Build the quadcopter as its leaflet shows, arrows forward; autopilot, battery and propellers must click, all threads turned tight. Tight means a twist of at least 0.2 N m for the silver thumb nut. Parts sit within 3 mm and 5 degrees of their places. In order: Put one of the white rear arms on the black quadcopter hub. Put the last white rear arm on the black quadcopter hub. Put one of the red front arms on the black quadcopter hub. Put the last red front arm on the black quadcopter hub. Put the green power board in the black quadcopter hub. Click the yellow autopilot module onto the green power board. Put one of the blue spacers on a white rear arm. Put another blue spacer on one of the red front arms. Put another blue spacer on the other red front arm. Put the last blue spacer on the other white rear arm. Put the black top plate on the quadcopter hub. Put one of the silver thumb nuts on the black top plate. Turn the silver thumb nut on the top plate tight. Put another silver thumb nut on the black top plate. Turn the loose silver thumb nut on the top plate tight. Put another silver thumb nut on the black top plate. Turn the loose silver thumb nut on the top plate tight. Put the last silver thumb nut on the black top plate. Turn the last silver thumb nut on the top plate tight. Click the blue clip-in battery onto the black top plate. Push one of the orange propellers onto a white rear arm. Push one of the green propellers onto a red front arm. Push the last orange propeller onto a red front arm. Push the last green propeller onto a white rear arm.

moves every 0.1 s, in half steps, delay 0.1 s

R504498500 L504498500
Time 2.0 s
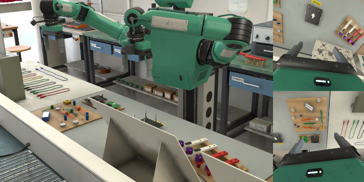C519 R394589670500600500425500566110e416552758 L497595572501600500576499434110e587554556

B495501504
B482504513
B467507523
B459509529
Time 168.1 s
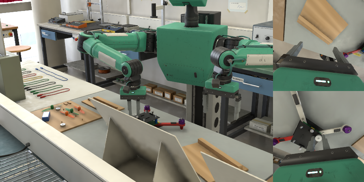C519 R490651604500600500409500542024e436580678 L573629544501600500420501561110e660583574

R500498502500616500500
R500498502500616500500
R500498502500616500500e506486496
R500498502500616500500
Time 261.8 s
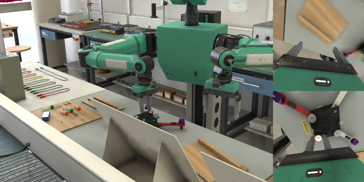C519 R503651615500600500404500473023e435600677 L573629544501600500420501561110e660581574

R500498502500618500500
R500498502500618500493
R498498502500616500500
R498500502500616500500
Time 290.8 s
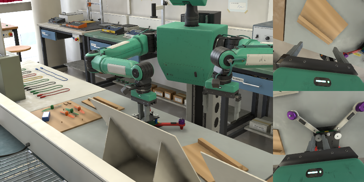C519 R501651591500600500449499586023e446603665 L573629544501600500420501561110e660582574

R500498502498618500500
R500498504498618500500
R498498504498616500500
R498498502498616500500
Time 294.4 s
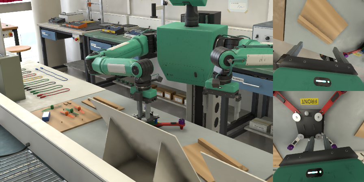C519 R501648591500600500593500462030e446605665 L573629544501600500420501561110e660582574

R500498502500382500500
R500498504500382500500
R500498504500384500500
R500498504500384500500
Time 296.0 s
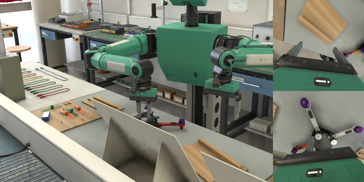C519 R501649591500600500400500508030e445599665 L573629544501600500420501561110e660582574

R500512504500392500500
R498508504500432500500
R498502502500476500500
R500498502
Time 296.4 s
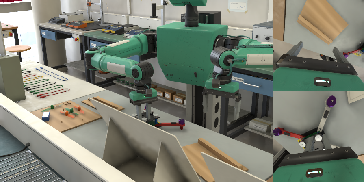C519 R501651591500600500410500457030e445600665 L573629544501600500420501561110e660582574

hold
hold
hold
R500498504498550500488
R500498504498598500500
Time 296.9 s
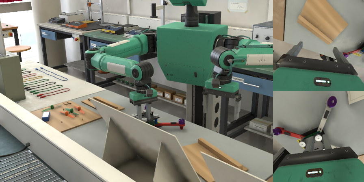C519 R501651591500600500404500471024e445600665 L573629544501600500420501561110e660582574

R500498502500616500500
R500498502500616500500
R500498502500616500492
R498498504500618500500
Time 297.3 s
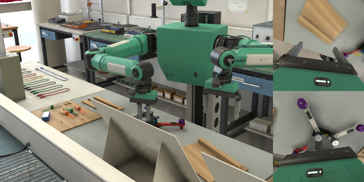C519 R501651591500600500416500555024e445601665 L573629544501600500420501561110e660582574

R498498504500618500500
R498498502500618500500e502514500
R500498502498618500500
R500498502498616500500
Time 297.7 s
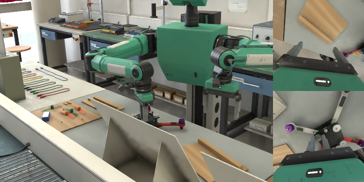C519 R501651591500600500491500600024e446603665 L573629544501600500420501561110e660582574

R500498502498616500500
R500498502498618500500
R500498502498618500500
R500498502498616500500
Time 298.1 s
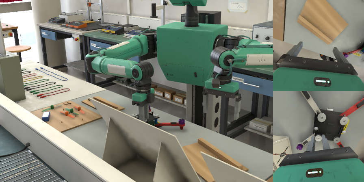C519 R501651591500600501579500562024e446604665 L573629544501600500420501561110e660582574

R500498504498616500500
R500498504498616500500
R500498502500618500500
R500498502500618500500
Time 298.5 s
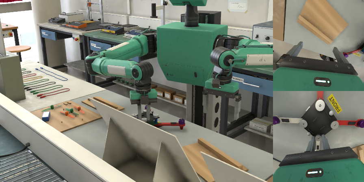C519 R501651591500600500599500489024e446606665 L573629544501600500420501561110e660582574

R500498504500616500500
R500498504500616500500e506520498
R500498502500618500500
R500498502500618500500
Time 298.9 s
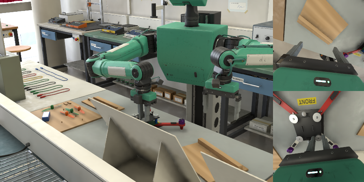C519 R501651591500600500554500416024e447610665 L573629544501600500420501561110e660582574

R500498502500616500500
R500498502500616500500
R500498502500618500500
R500498502500610500500
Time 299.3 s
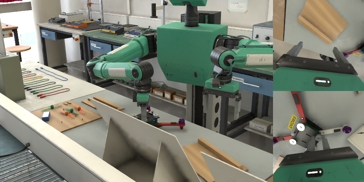C519 R501651591500600500469500405024e448613665 L573629544501600500420501561110e660582574

R500498502500568500500
R500498502500524500500
hold
hold
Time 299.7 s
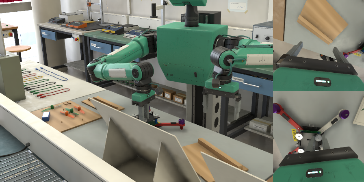C519 R501651591500600500442500419024e448614665 L573629544501600500420501561110e660582574

R500498504500500500510
R500498504500500500506
hold
hold
R500498502500492500500
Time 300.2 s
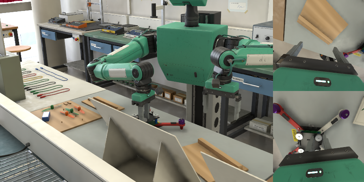C519 R501651591500600501442500419030e448614665 L573629544501600500420501561110e660582574

R498492502500450500500
R498484504500406500500
R500482504498388500500
R500486502500384500500
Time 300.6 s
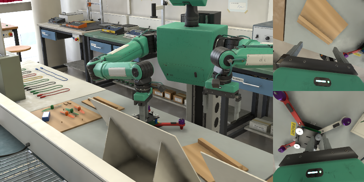C519 R501649591500600500486500401030e447610665 L573629544501600500420501561110e660582574

R500490502500382500500
R500494502500382500500
R500498504500384500500
R498498502500384500500
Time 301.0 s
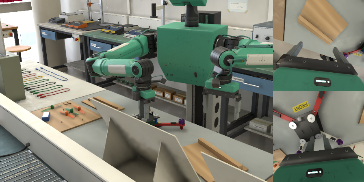C519 R501648591500600500568501426030e447607665 L573629544501600500420501561110e660582574

R498498502500384500500
R500498504500384500500
R500498504500382500500
R500498502500382500500
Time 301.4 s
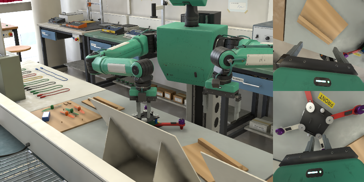C519 R501648591499600500600501506030e446604665 L573629544501600500420501561110e660582574

R500498502500384500500
R500498504500384500500
R498498504500384498500
R498498502500382498500
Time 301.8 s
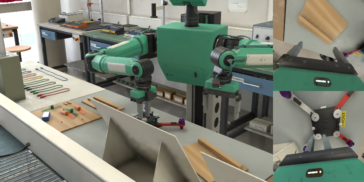C519 R501648591499600500559500581030e446602665 L573629544501600500420501561110e660582574

R500498502500382500500
R500498502500384500500
R500498504500384500500
R498498504500384500500
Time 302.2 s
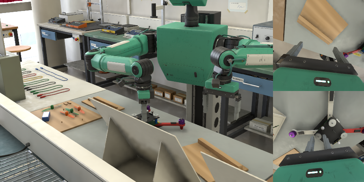C519 R501648591500600500474500597030e445601665 L573629544501600500420501561110e660582574

R500498504500384500500
R500498502500382500500
R500504502500382500500
R500510502500384500500
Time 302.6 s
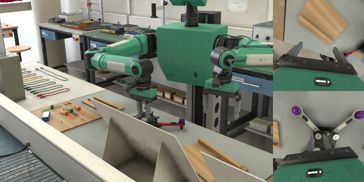C519 R501648591500600500409500541030e445599665 L573629544501600500420501561110e660582574

R500512504500384500500
R500512504500392500500
R500508504500432500500
R500502502500476500500
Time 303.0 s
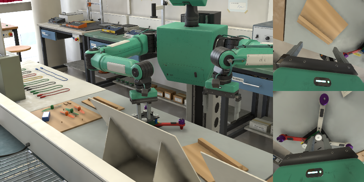C519 R501651591500600500407500462030e445600665 L573629544501600500420501561110e660582574

hold
hold
R498498504498550500489
R498498504498598500500
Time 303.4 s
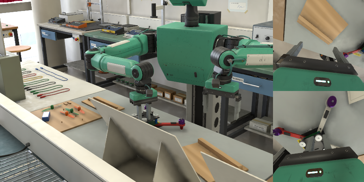C519 R501651591500600500407500462030e445600665 L573629544501600500420501561110e660582574

R500498502500616500500e504516498
R500498502500616500500
R500498502500616500500
R498498502500618500492
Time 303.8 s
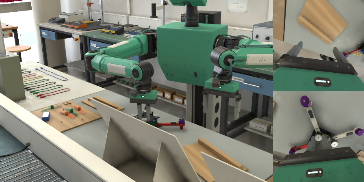C519 R501651591500600500417499555023e446602665 L573629544501600500420501561110e660582574

R498498502498618500500
R498498502498618500500
R498498502500616500500
R498498502500616500500
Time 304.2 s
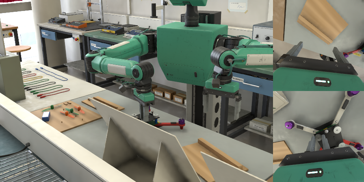C519 R501651591500600500480500598023e446604665 L573629544501600500420501561110e660582574

R498498504498618500500
R498498504498618500500
R498498502498616500500
R500498502500616500500
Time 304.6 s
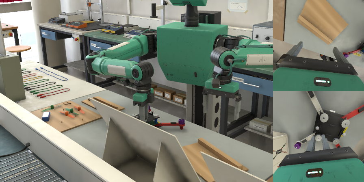C519 R501651591500600500571500570023e446606665 L573629544501600500420501561110e660582574

R500498502500616500500
R500498504498616500500
R500498504498618500500
R500498504500618500500
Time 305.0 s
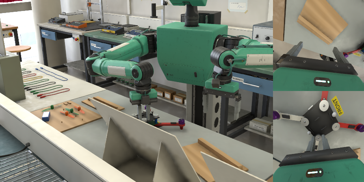C519 R501651591500600500599500489023e446608666 L573629544501600500420501561110e660582574

R500498504500616500500e508520496
R500498504500616500500
R502498504500618500500
R502498504500618498500
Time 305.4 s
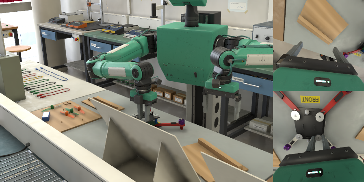C519 R501651591499600500554500416023e447612665 L573629544501600500420501561110e660582574

R500498504500616498504e500490498
R500498502500616500500
R500498502500618500500
R500498502500610500500
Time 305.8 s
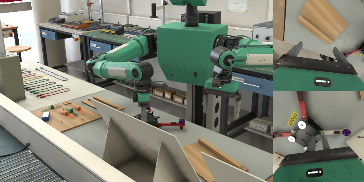C519 R501651591500600500469500405023e447612665 L573629544501600500420501561110e660582574

R500498502500568500500
hold
R500498502498504500500
hold
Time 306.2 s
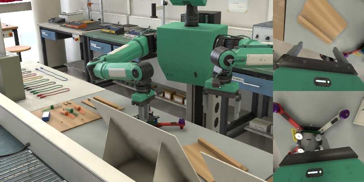C519 R501651591500600501442500418023e448613665 L573629544501600500420501561110e660582574

hold
R500498502500500500510
R500498502500500500507
hold
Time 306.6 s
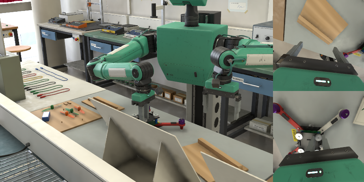C519 R501651591500600501442500419033e448613665 L573629544501600500420501561110e660582574

hold
R500496504498492500500
R500490504500452500500
R498486502500410500500
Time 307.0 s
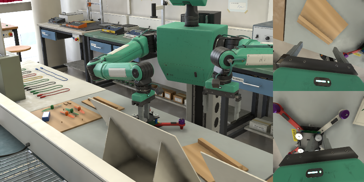C519 R501650591500600500455500411030e447612665 L573629544501600500420501561110e660582574

R500484502500390500500
R500486504500388500500
R500490504500388500500
R500496502500388500500
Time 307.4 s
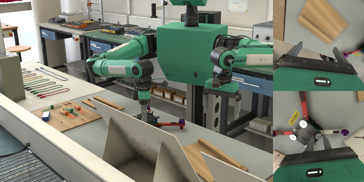C519 R501648591500600500536500407030e447607665 L573629544501600500420501561110e660582574

R498496502500386500500
R498498502500386500500
R500498504500388500500
R500498504500388500500
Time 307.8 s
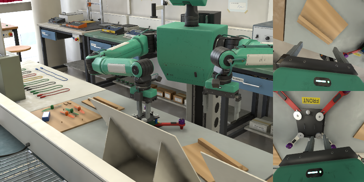C519 R501648591500600500590501457030e446605665 L573629544501600500420501561110e660582574

R500498502500388500500
R498498502500388500500
R500498504500386500500
R500498504500386500500
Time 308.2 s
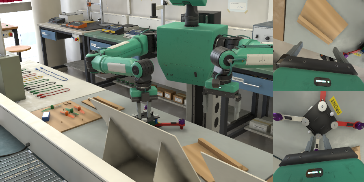C519 R501648591499600500592501540030e446602665 L573629544501600500420501561110e660582574

R500498502500388498500
R500498502500388498500
R498498504500388500500
R498498504500388500500
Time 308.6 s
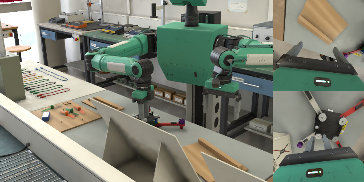C519 R501648591500600500520500598030e445601665 L573629544501600500420501561110e660582574

R500498502500386500500
R500498502500386500500
R500498502500388500500
R500498504500388500500
